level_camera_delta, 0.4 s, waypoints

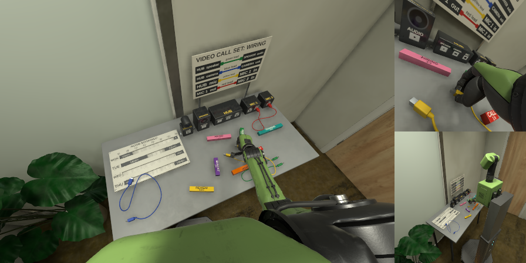R 237 831 438, -1 98 19, 14 -19 97, 7, tips 14 35 124, 23 57 125, 5 57 125, -10 43 55. Base. Head -9 57. Camera 845, 0 84 54, 100 0 0

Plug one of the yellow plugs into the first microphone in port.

R500505500500500500493t502520493i498491497m500490495r500500501 E501500
